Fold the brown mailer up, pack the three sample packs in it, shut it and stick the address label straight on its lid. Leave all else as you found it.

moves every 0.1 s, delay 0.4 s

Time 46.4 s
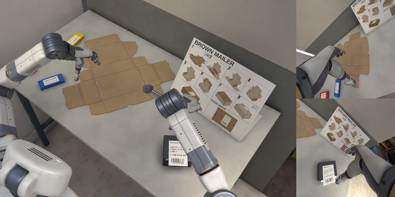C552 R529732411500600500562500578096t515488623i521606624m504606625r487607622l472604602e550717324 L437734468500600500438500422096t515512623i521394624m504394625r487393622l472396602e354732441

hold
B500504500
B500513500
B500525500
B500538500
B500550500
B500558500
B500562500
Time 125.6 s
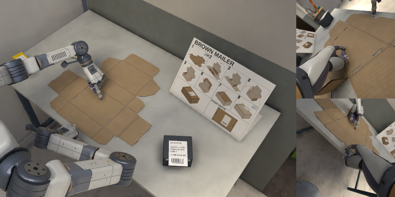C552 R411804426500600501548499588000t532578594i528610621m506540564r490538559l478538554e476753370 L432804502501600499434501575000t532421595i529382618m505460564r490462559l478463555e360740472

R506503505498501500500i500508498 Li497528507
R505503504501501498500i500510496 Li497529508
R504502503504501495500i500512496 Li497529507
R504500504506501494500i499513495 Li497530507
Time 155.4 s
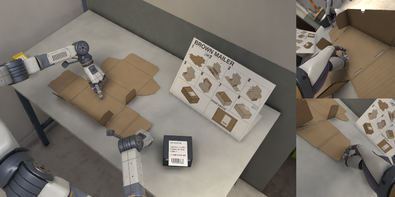C552 R490803420492599507549498587000t532578594i523610622m506540564r490538559l478538554e489748314 L433804501501600499433502575000t532421595i529388620m505460564r490462559l478463555e360740472

R492490510505497507500i512500499
R493489509503498505500i510499499
R492488510500498502500i507499500
R490488511498498499500i506498500 Li496534506
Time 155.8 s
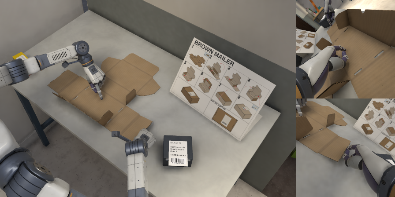C552 R489799421480597516549495587000t532578594i525610621m506540564r490538559l478538554e490745310 L433804501501600499433502575000t532421595i529388620m505460564r490462559l478463555e360740472

R488488513496498496500i503499500
R488489514494499494500i500499500
R488499515493497491500i499500501
R489515515492493489500i497500501
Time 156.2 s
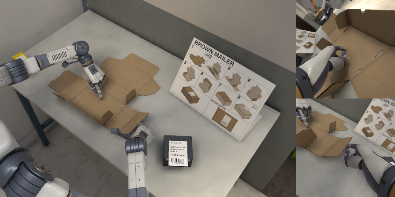C552 R485794423475595520548494587000t532578594i537610620m506540564r490538559l478538554e490744310 L433804501501600499433502574000t532421595i529388620m505460564r490462559l478463555e360740472

R492524514493488489500i497500501 Li497534506
R496523512494485490500i497500500
R499510510495484491500i497500500
R499495510495484493500i495501500
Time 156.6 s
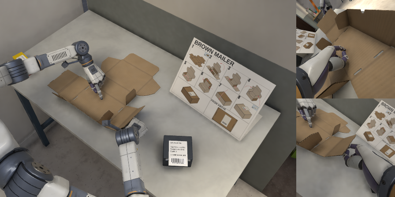C552 R480792428486598511544496590000t532578594i536609621m506540564r490538559l478538554e490748319 L433804501501600499433502575000t532421595i529388620m505460564r490462559l478463555e360740472

R498484512496483495500
R497479514498483498500
R492476517499484500500i499500500
R486474523499484500500
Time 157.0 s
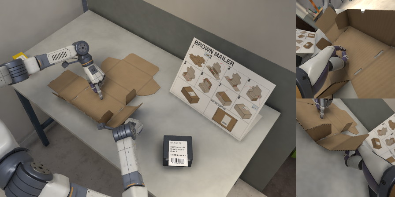C552 R479797430497600503525498597000t532578594i533609621m506540564r490538559l478538554e490749324 L433804501501600499433502575000t532421595i529388620m505460564r490462559l478463555e360740472

R483475526499484500500
R483478526500483501500
R483485526500484501500
R481492529500484500500e499494532
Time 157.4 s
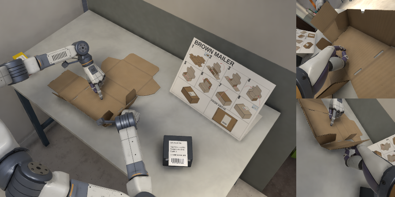C552 R476787435500600500502500600000t532578594i529610622m506540564r490538559l478538554e494744330 L433804501501600499433502575000t532421595i529388620m505460564r490462559l478463555e360740472

R485497524499488500500i500502499e498496526
R493500514
R499502506500498501500i501504498
Ri502505498
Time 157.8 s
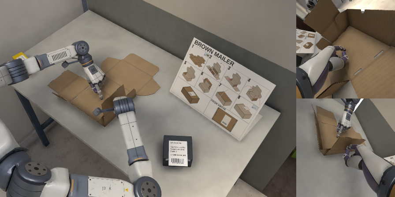C552 R467778446500600500476500597000t532578594i528608622m506540564r490538559l478538554e495741345 L433804501501600499433502575000t532421595i529388620m505460564r490462559l478463555e360740472

Ri502505498
hold
R501496504
R501486506i502504498
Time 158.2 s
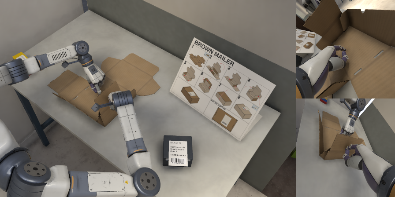C552 R465777449500600500470500595000t532578594i528607622m506540564r490538559l478538554e494740349 L433804501501600499433502575000t532421595i529388620m505460564r490462559l478463555e360740472

R500474508i502504499 Li497534506
R499465510499501500500
R497467513499504500500
R494474516498508500500
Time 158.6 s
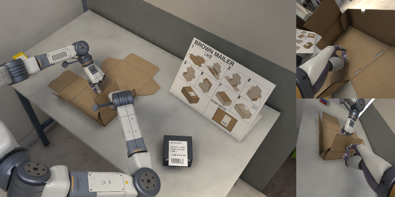C552 R464775449500600501470499595000t532578594i529610621m506540564r490538559l478538554e495739349 L433804501501600499433502575000t532421595i529388620m505460564r490462559l478463555e360740472

R490486519498512500500i500500499
R487496523497516500500i499498501
R485503524497518501500i499497501 L493519504
R485505525497519501500 L493507504
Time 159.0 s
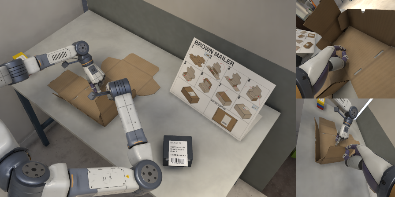C552 R463762452500600500474500597000t532578594i530613621m506540564r490538559l478538554e496735354 L433804501501600499433502575000t532421595i529388620m505460564r490462559l478463555e360740472

R485507524497518500500 L493490505e484494509
R485509522497517499500 L493471505
R485513518497515499500 L492459502505498503500i498520500
R488517513498513500500 L491455497503495501500i501488499
